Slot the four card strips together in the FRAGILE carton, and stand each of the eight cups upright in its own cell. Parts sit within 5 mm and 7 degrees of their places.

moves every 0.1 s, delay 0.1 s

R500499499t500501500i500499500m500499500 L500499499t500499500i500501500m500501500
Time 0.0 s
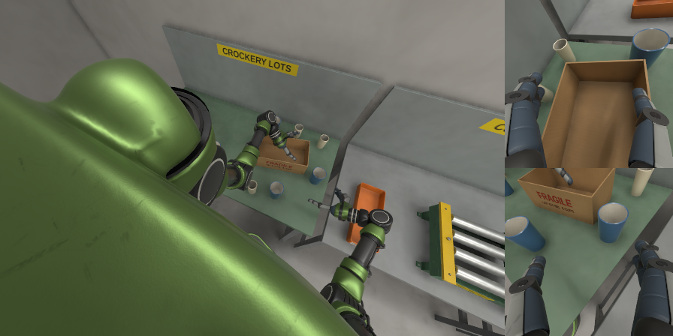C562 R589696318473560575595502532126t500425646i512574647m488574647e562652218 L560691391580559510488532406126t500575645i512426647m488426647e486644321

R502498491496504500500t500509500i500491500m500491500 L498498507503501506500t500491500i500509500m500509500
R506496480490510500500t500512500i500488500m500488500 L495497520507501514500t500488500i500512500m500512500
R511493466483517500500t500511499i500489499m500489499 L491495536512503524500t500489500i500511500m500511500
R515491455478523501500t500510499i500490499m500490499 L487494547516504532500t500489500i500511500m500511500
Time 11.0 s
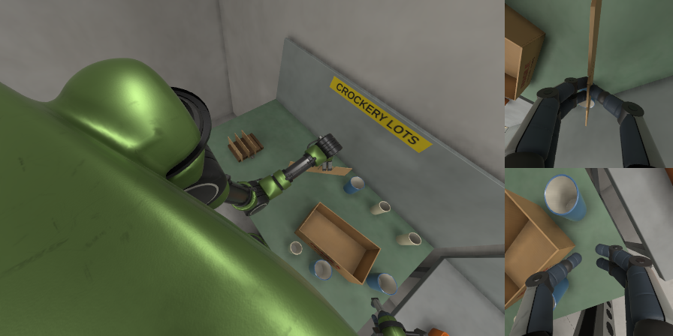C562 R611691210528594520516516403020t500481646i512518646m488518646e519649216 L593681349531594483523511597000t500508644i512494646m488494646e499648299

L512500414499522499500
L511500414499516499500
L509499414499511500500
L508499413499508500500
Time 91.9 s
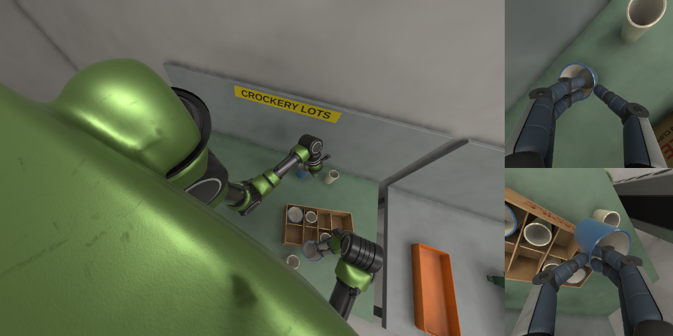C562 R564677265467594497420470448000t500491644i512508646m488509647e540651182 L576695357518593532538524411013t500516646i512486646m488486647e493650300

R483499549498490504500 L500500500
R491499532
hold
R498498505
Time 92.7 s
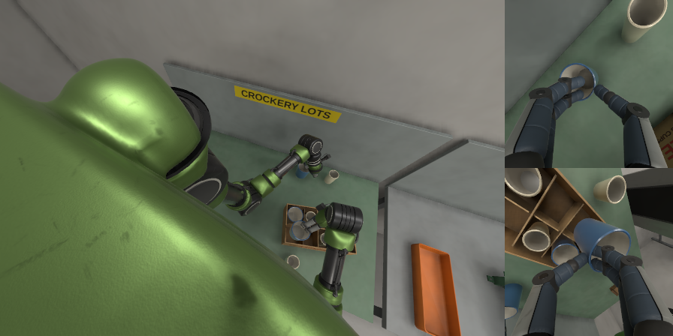C562 R557677282463593490429465439000t500491644i512508646m488509647e547654200 L576695357518593533538524411014t500516646i512486646m488486647e493650300

hold
hold
hold
hold
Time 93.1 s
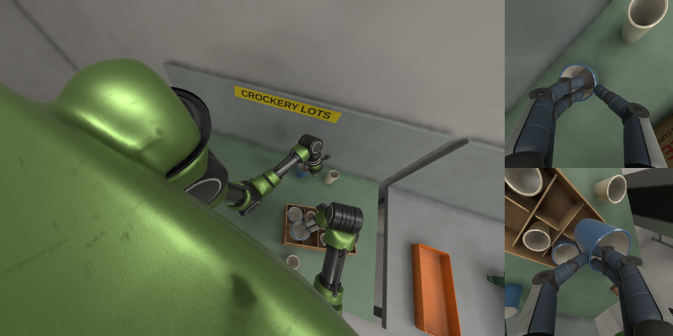C562 R557677282463593490429465439000t500491644i512508646m488509647e547654200 L576695357518593533538524411014t500516646i512486646m488486647e493650300

R500505498498502502500 L499505498t500502500i500497500m500497500
R500511498496504505500 L498511498
R500522499t500518491i500484492m500480490 L498518498501500501500t500502500
R500530499 L499521498
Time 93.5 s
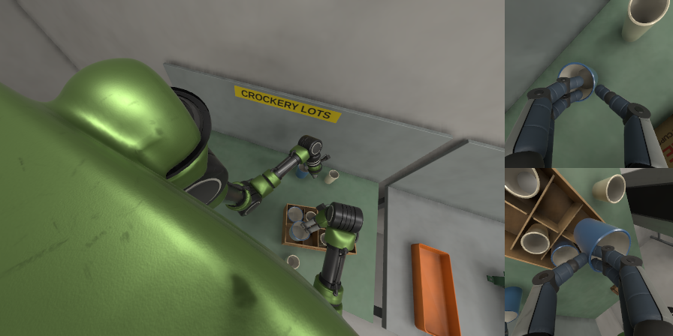C562 R557679282461591489428462442000t500491644i512508646m488509647e547654200 L576697357518593533538524411017t500518646i512483646m488483647e493650300

R500538499 L499522498
R500542498 L499520498
R499544498 L499515499
R499542498 L499510499
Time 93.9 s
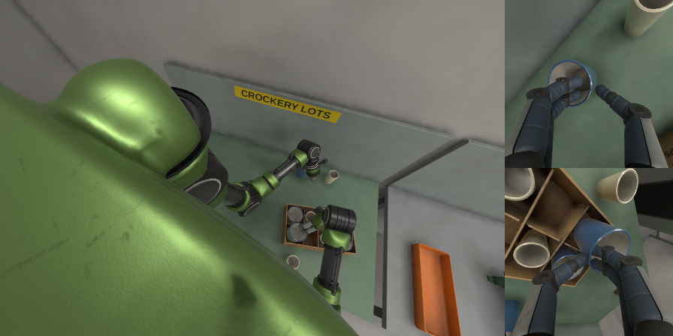C562 R557691282459590488428460443000t500491644i512508646m488509647e547654197 L576704357517593533537525411019t500519646i512483647m488483647e492650299

R499536499
R500529499 L499502500
R500522499
R500516499
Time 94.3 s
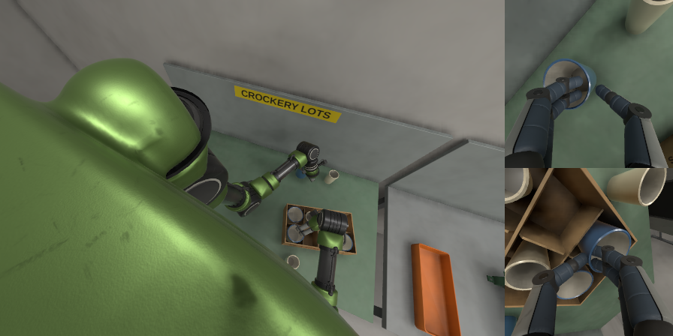C562 R557702282459590488428460443000t500491644i512508646m488509647e546654195 L576706357517593533537525411019t500519646i512483647m488483647e492650299

hold
hold
hold
R499500499
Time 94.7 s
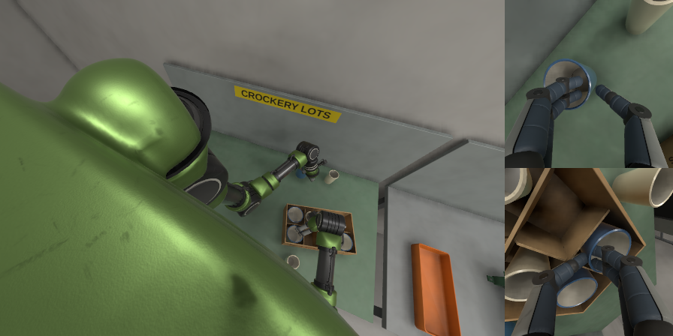C562 R557705282459591488428460443000t500491644i512508646m488509647e546654195 L576706357517593533537525411019t500519646i512483647m488483647e493650299

hold
Rt500517492m500479489
hold
Rt500510496i500491496m500488495 Lt500495500i500505500m500506500
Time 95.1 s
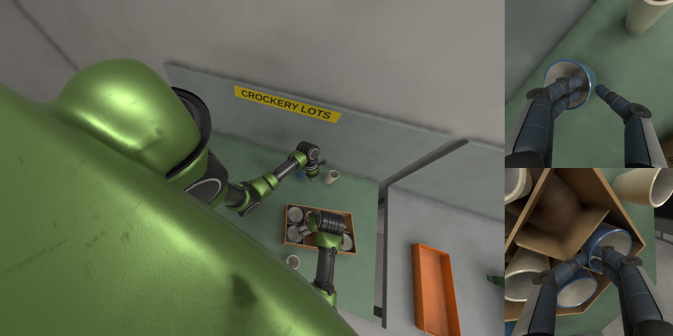C562 R557705282459591489428460443000t500491644i512508646m488509647e546654195 L576706357517593533537525411019t500519646i512483647m488483647e493650299

R499501499t500501500i500499500m500499500
Rt500499500i500501500m500501500 Lt500495500i500505500m500506500
Rt500497500i500502500m500502500 Lt500495500i500505500m500506500
R500497499m500501499 Lt500495500i500505500m500506500
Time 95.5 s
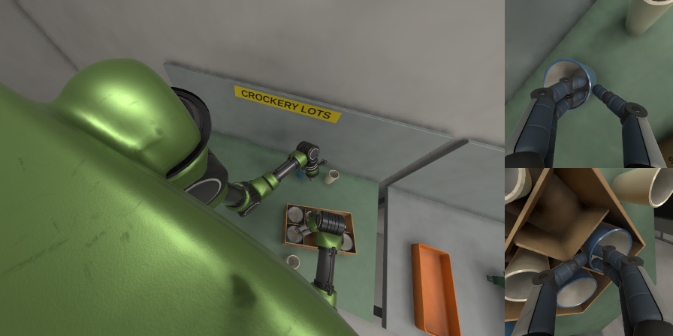C562 R557705282459591489428460443003t500490644i512510647m488511648e546654195 L576706357517593533537525411008t500513646i512488647m488489647e493650300

R500491500 Lt500495500i500505500m500506500
R499481498i500500499 Lt500500499i500505500m500501499
R498469496 Lt500496498i500503499m500506498
R495466484501501497500t500501500 Lt500487494i500509496m500512495
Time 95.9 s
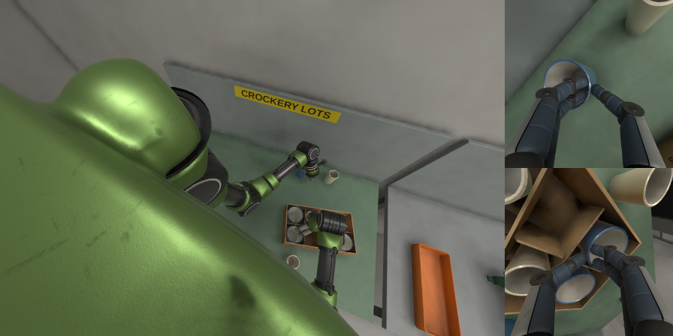C562 R557702282459590489428460443006t500488644i512511646m488512647e546654195 L576706357517593533537525411004t500512646i512492647m488491648e493650299

R489472463503502494500t500500501i500502500m500502500 Lt500479489i500514492m500518491
R484483444505502491500t500499501 Lt500476487i500517491m500520490
R480495431506502490500t500498501i500502501m500501500
R481501432506502490500 L500495498t500478488
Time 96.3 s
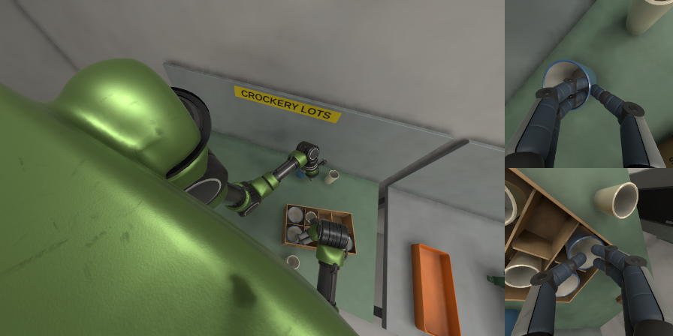C562 R554694270465593492425467443008t500487645i512512646m488513647e544652184 L576706356517593533537525411000t500509645i512492646m488492647e492650299

R484504441505502492500 L500487499
R489504457504502494500t500499500 L500473499
R494503475 L500457500
R497501488 L501441498500501500500
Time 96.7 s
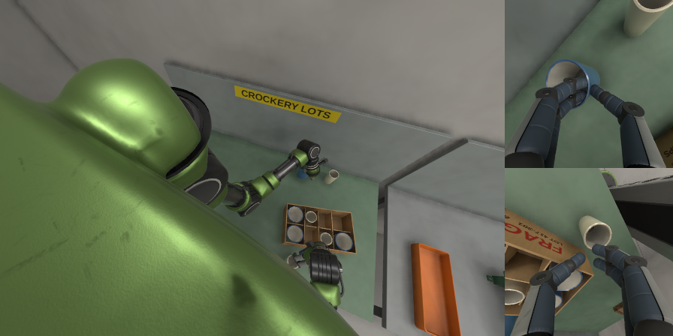C562 R550696254473596498421477443010t500486645i512513647m488513647e545644160 L576702357517593533537525411000t500509644i512492646m488492647e493650300

R498500496500500499500 L504429494501503499500
L511432481503510499500
L523448463505519499500
L532468445507528498500
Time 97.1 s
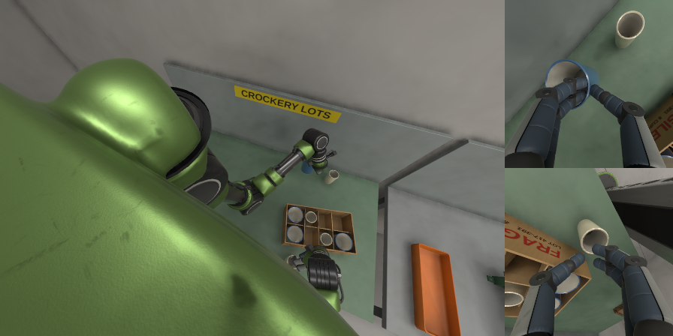C562 R549696252474597499421478443010t500486645i512513647m488513647e546641156 L578682354520592534533526409000t500509644i512492646m488492647e495649300

L538483433509535497500
L537491425509539496500
R499500499 L532496420509541495500
L524499417508541494500t500479490i500518491
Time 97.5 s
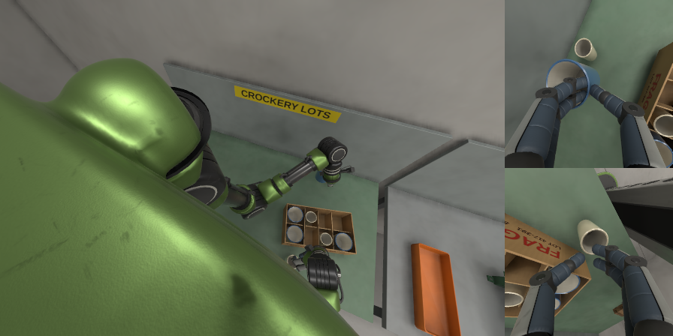C562 R549696252474597499421478443010t500486645i512513647m488513647e546641156 L590676334535588532499534406000t500509644i512492646m488492647e498649297

L514502415507541492500
L505505415507541491500
L498507417506539491500
L493508424504536492500
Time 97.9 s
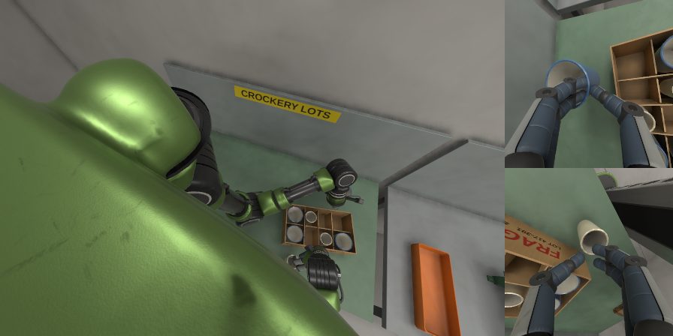C562 R549696252474597499421478443010t500486645i512513647m488513647e546641156 L596677307553582519462543418000t500509645i512492647m488492647e495651290

L492507436503530493500
L492505453502522495500
L495502472501513497500
hold
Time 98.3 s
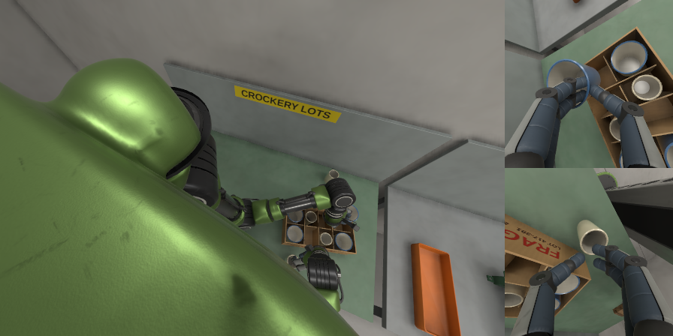C562 R549696252474597499421478443010t500486645i512513647m488513647e546642157 L595679288562578504442549435000t500509645i512492647m488492647e489652285

hold
hold
hold
R500506499t500496500i500504500m500504500 L497504500501501497500
R501512498 L497509500502502496500
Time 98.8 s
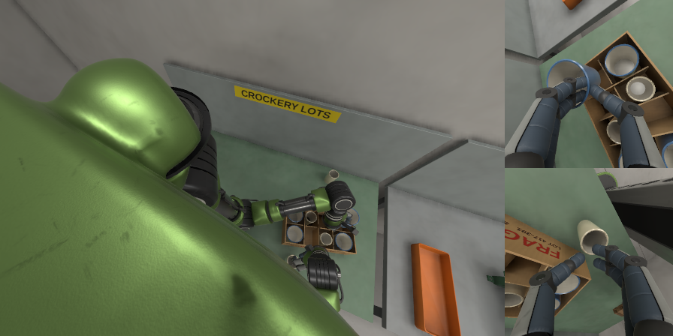C562 R549696252474597499421478443010t500486645i512513647m488513647e546642157 L595679285563578502440550437000t500509645i512492647m488492647e488652285

R501519498 L499519500502502499500
R500522499 L502527500501501504500
R499523499 L505534500500500508500
R499520500 L507538500500500510500t500480490i500519490m500521489
